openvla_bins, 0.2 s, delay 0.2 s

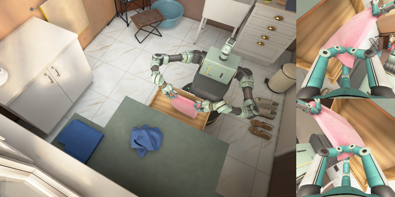R 214 -19 1479, 63 53 57, -71 9 70, 1, tips 0 -9 145, 6 -2 141, -7 8 145. L 376 57 1437, -50 1 87, -62 -70 -35, 4, tips 0 11 143, 9 -2 143, -8 -5 143. Base. Camera 2183, 0 -49 -87

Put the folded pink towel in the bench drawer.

123 141 133 126 127 129 46 128 128 128 128 128 128 128 128 128 123 142 133 127 127 129 37 128 128 128 128 128 128 128 128 128 128 128 128
